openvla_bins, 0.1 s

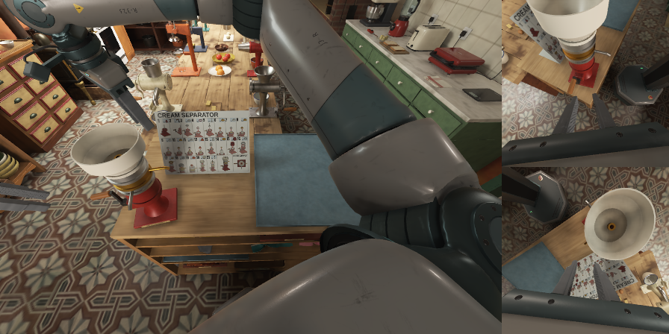R -293 -124 513, 10 51 86, -79 -49 38, 40. L -580 94 527, 40 32 86, 60 62 -51, 36. Base. Head -32 50. Camera 1601, 0 -63 -77

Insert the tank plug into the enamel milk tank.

146 127 134 127 127 129 80 128 128 128 128 128 128 71 128 128 128 128 128
